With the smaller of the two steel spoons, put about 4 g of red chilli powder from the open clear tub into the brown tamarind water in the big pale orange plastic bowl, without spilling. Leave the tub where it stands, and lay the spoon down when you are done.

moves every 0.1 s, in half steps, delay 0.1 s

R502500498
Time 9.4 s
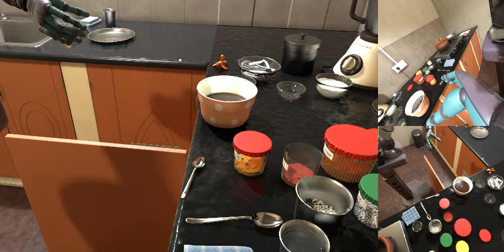C533 R436551446590540519518505402096t515488623i521606624m504606625r487607622l472604602e384464409

hold
Ri501500500r500489501l500498501
Ri502500500m501500500r500458494l502476507
Rm502500500r502436467l506446496
Rm502500500r503449447l507439468
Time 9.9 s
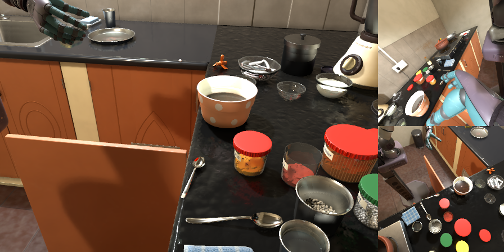C533 R436551446590539519518505402096t515488623i522605624m504606625r487578620l473590608e384464409

Ri501500500r502476456l504462454
Rl502488463
Rl500500483
Rt500501500i500499500m500499500r500501495l501500494
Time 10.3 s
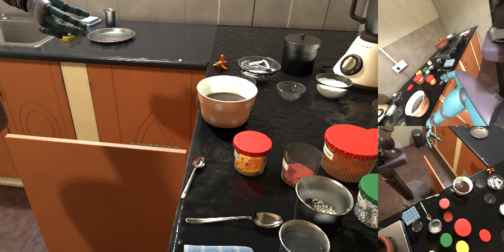C533 R436551446590539519518505402096t515488623i524605624m506606625r490539571l478539563e384464409

R523508487508494501500t500512501i500485501m500488500
R556524470518488505500i500485501
R585538453526482506500t500514501i500487500m500488500
R599544446531480508500t500512500i500489500m500488500
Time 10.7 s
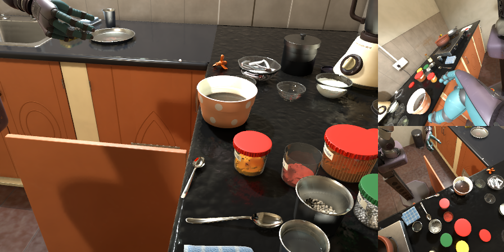C533 R442553443588539525523512403080t515499624i524591625m506596625r490540566l479539559e385463407

R599546444533480510500t500513500i500488500m500488500
R599546444531480514500t500513500i500488500m500488500
R597546442529482516500t500512500i500488500m500488500
R594548440527484518500t500510500i500488500m500488500
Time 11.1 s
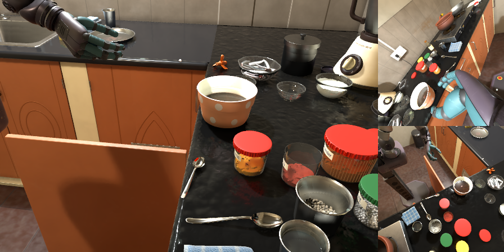C533 R459562435582537544533532411051t515514624i524577625m506581625r490540566l479539559e390459400

R592548436525486522500t500509500i500495500m500488500
R590550434522488525500t500508500i500496500m500495500
R586548430516490529500t500503500i500498500m500496500
R582548427510492533500t500499500i500499500m500499500
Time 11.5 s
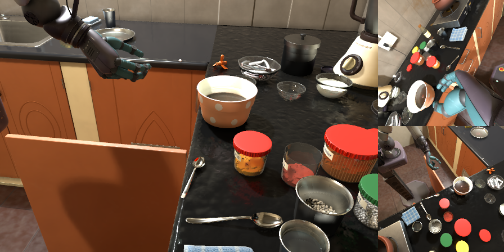C533 R474569426574539555535547419031t515524625i524569625m506569626r490540566l479539559e398458397

R576542427506496538500t500505499i500496499m500495499r500500499l500500499
R568534432503500542500t500501500i500499500m500499500r500499500l500501500
R552526443501502540500t500507499i500497499m500497499r500500499l500500499
R541518457502502532500t500499500i500501500m500501500r500500501l500500501
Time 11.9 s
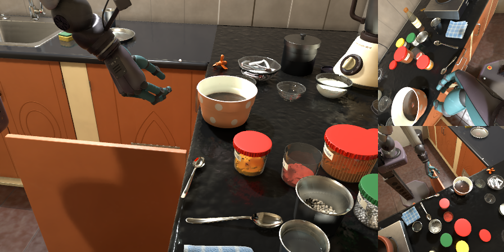C533 R487578414562551559526558423024t515527624i524566625m506566625r490540566l479539559e407459394

R532510470502502526500r500501500
R532508470502502526500
R534508466500502532500
R539512455500506536500
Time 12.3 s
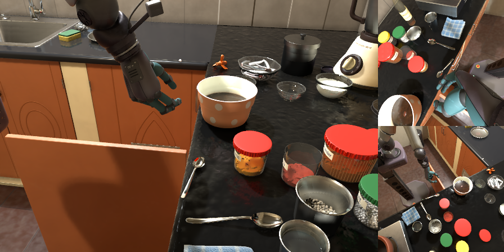C533 R494581407551562559512563423026t515526624i524567625m506567625r490541566l478539560e404466409

R541516447501506540500r500499500
R539520445501506542500
R537524446501506542500
R533530444499508542500
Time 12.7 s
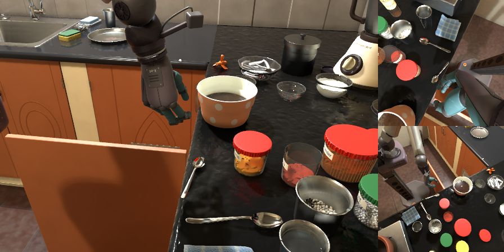C533 R501584398536573558494564423026t515526624i524567625m506567625r490540566l478539560e414475417

R528544438499508540500
R522562438498508536500
R509584445498506524500
R497588460
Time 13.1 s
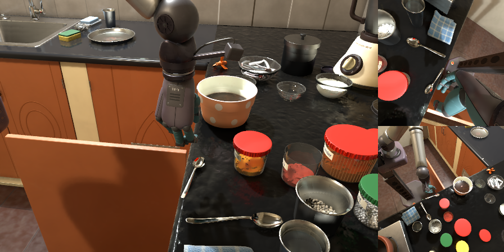C533 R505594388521581555475559423026t515526624i524567625m506567625r490540566l478539560e432485416

R493560478
R495526490
hold
hold
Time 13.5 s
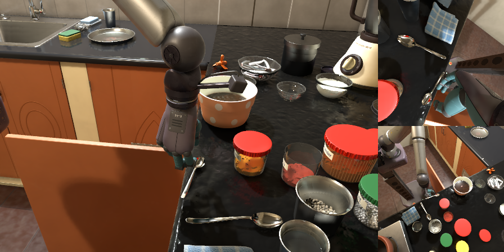C533 R505604384519582555473558423026t515526624i524567625m506567625r490540566l478539560e440492415

hold
hold
R498498498
R498498496
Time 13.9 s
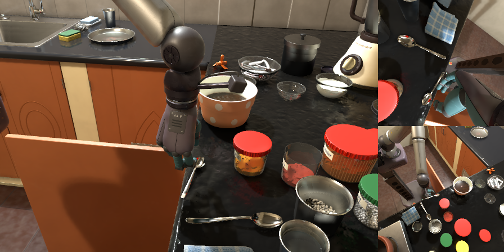C533 R505604384519582555473558423026t515526624i524567625m506567625r490540566l478539560e440492415

hold
hold
R498498498
hold
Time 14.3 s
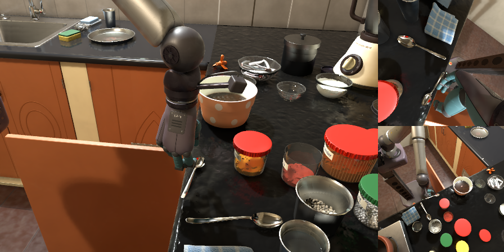C533 R505604384519582555473558423026t515526624i524567625m506567625r490540566l478539560e440492415

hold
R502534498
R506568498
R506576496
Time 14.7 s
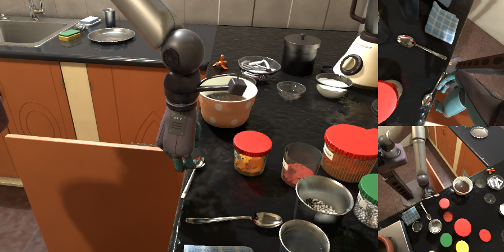C533 R505605384519582555473558423026t515526624i524567625m506567625r490540566l478539560e441493415

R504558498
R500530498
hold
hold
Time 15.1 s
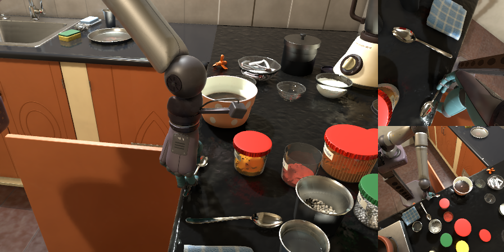C533 R506616383519582555473558423026t515526624i524567625m506567625r490540566l478539560e446500415

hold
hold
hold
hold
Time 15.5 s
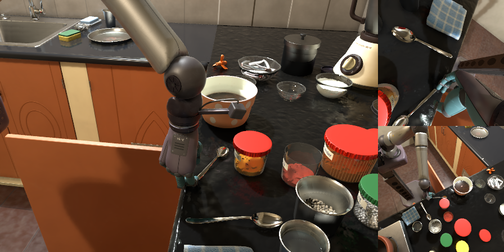C533 R506617383519582555473558423026t515526624i524567625m506567625r490540566l478539560e446500415

R515482515498504500500
R530466530498508500500
R541468544500518500500
R543482543500528500500
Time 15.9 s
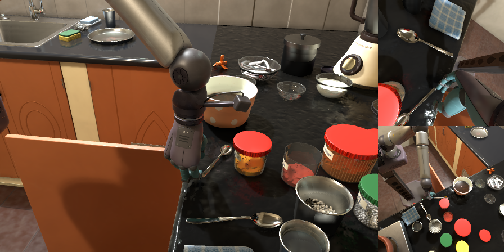C533 R508614386520582554471557423026t515526624i524567625m506567625r490540566l478539560e445500417

R541496542500534500500
R538500538500536500500
R530506530500528500500
R521516523502518500500
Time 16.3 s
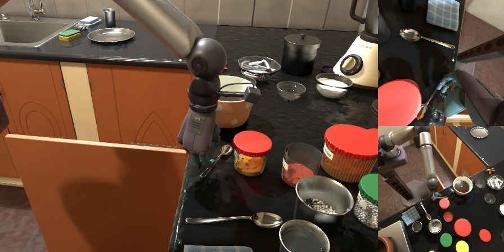C533 R517612394531582548455557431026t515526624i524567625m506567625r490540566l478539560e444505420

R511524515
R504528506
R500520502
R498510498500500498500
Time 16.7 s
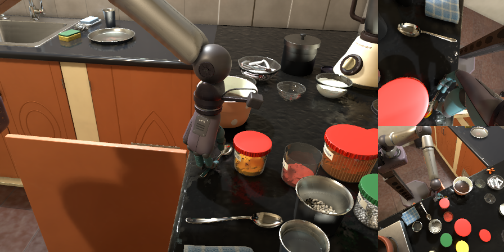C533 R520617397533582547452557434026t515526624i524567625m506567625r490540566l478539560e446509421

hold
Ri500502501m501502501
R500502498500500500500
Ri500503501m501503501
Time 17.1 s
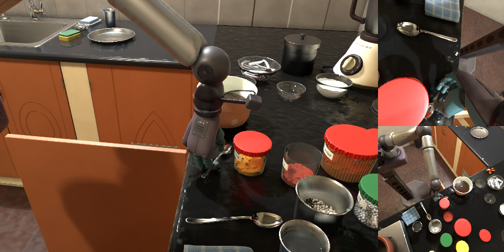C533 R520617397534582547452557434025t515526624i524566625m506566624r490540566l478539560e446510421

hold
Rm501503502
R496502498500502500500i500503501m501504502
R486502501500514500500i500504501
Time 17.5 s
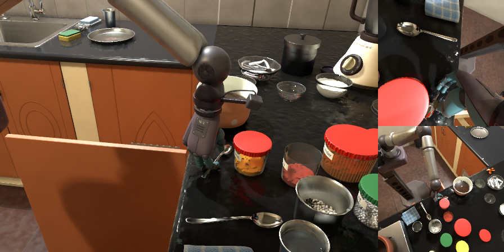C533 R520617397534582546452557434025t515526624i524566625m506566625r490540566l478539560e446510421

R476502504500528500500
R466502504500538500500m501504501
R460502507500542500500i500505501
R460504507500542500500m501504501
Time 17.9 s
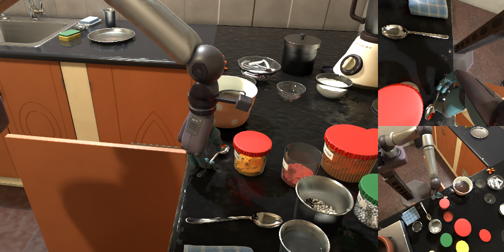C533 R517617397541582540441557443025t515526624i524566625m506567625r490540566l478539560e443509423

R460504507500542500500i500506501
R460504507500542502500
R462502506502542502500i500507501m501504501
R470488506502532500500
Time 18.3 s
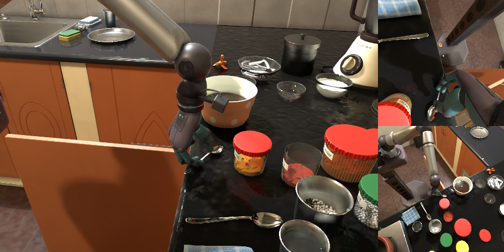C533 R511617398550582528429557459025t515526624i524565625m506567625r490540566l478539560e438509427

R476474502502520498500i500508501
R463466490507510488500
R445466479512504475500i500499500m500498500
R430476472516500465500i500496499m499497499
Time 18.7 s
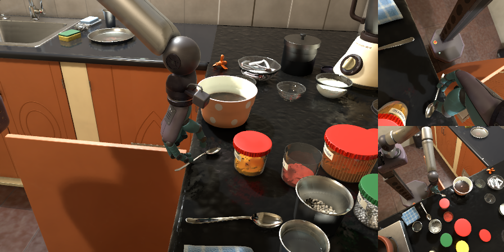C533 R506613398556579524427561470031t515526624i524573626m507571626r490540566l478539560e433505429

R428486469514500463500i500495499
R448494475508500473500
R473496486
R492498495
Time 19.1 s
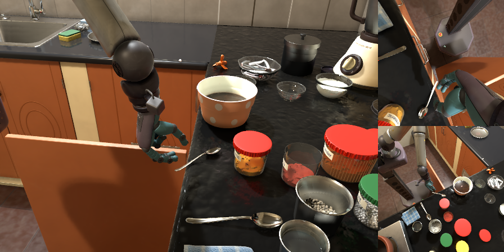C533 R496610394570565529440576475027t515526624i524568625m506568625r490540566l478539560e427491425

hold
hold
hold
Rt500496501i499505502m500496498
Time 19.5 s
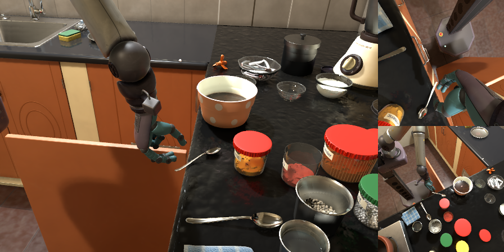C533 R495610393571564529441577475027t515526624i524568625m506568625r490540566l478539560e427490424

Rt500485503i498518503m499483486
Rt500472501i497529501m499477468
Rt500468498i494531497m500481456
Rt500476496i494521495m501493466
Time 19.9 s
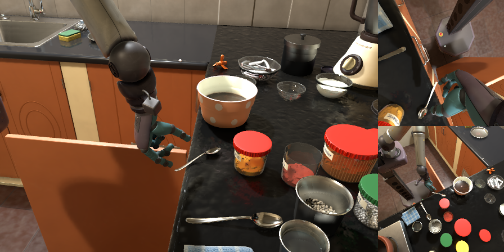C533 R495610393571564529441577475048t515506626i522591628m505547602r490540566l478539560e427490424

Ri494510497m501498484
Ri497503499m500500495
Rm500500497
hold
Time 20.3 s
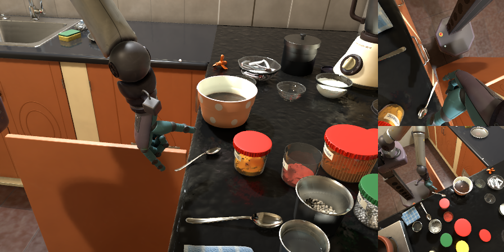C533 R495610393571564529441577475071t515488623i515606623m506543576r490540566l478539560e427490424

hold
hold
hold
hold
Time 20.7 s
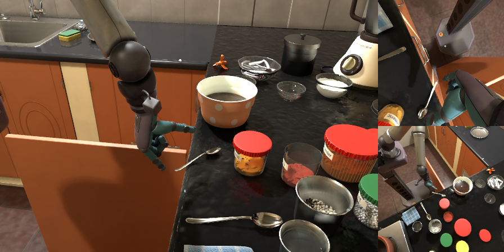C533 R495610393571564529441577475071t515488623i515605624m506543574r490540566l478539560e427490424

hold
R487508485507490492500t500511502i500495502
R476518471513478481500t500518502i500488502
R469524460516474473500i500488501
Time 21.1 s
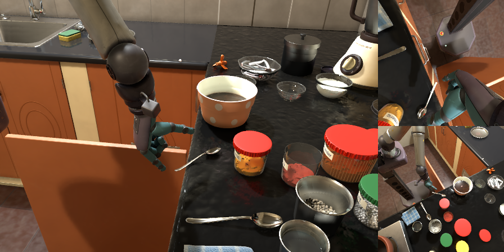C533 R494611393571562533444579475065t515493624i515602625m506543574r490540566l478539560e428490423

R474528462516474469500t500512500i500489500
R480530469518480465500t500511499i500491499
R489534479522486463500t500513500i500489500
R495536486524492460500t500513500i500489500
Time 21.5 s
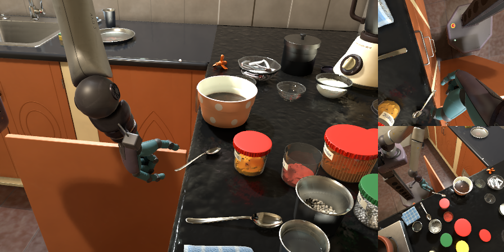C533 R490615387575544549463590477039t515511624i515587625m506543574r490540566l478539560e437497421

R497540490524496460500t500511500i500488500e566614494
R498542494524500460500t500509500i500488500
R498540496524500462500t501500500i500496500
R498528496516500473500t502515496i502483496m500500498r500501498l500500498
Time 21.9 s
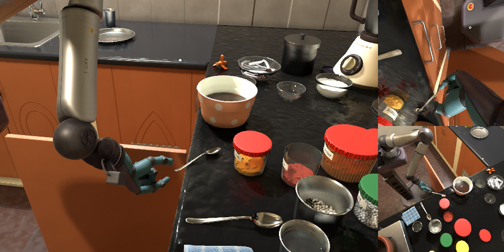C533 R490622387581517555485598490019t515524624i515572626m506543574r490540566l478539560e449516421

Rt500503499i500494499m500501500r500501500l501500500
R498502498504500496500t501518495i502481495m500500498r500500498l501500498
Rt499495502i499505502m500500501r500500501l500500501
Rt500506499i500494499m500500499r500500499l500500499
